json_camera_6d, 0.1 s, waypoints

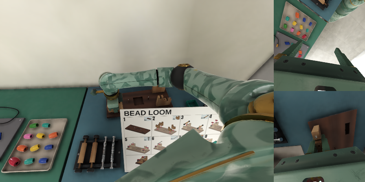R -115 96 654, 0 64 77, -16 -76 63, 16. L -421 172 248, 3 68 73, 37 67 -64, 110. Base. Head -31 50. Camera 611, 0 -64 -77
{"right": {"position": [-0.115, 0.096, 0.654], "rotation": [-0.987, 0.120, -0.103, -0.158, -0.759, 0.632], "gripper": 0.016}, "left": {"position": [-0.421, 0.172, 0.248], "rotation": [0.930, -0.289, 0.229, 0.367, 0.674, -0.641], "gripper": 0.110}, "base": [0.000, 0.000, 0.000], "head": [-0.535, 0.881]}

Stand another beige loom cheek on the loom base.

{"right": {"position": [-0.115, 0.100, 0.658], "rotation": [-0.988, 0.117, -0.101, -0.154, -0.755, 0.637], "gripper": 0.000}, "left": {"position": [-0.421, 0.172, 0.248], "rotation": [0.930, -0.289, 0.229, 0.367, 0.674, -0.641], "gripper": 0.110}, "base": [0.000, 0.000, 0.000], "head": [-0.553, 0.865]}
